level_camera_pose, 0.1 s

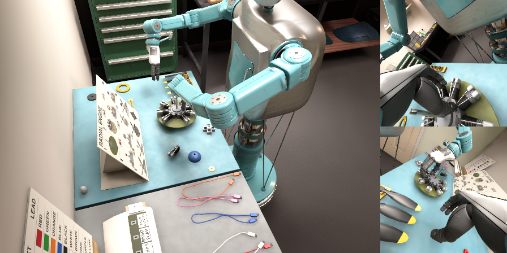R -151 849 1175, 0 100 0, 1 0 -100, 52, tips 15 13 124, 21 80 126, 4 80 125. L -8 890 1003, -7 99 7, -24 5 -97, 49, tips 15 -15 124, 21 -79 126, 4 -79 125. Base. Camera 962, 1 72 69, 100 -2 0
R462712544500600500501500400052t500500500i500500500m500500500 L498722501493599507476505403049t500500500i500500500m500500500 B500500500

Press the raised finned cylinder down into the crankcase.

Ri500501500m500499500 L499719498493599509477507403040t500496500i500504500m500505500
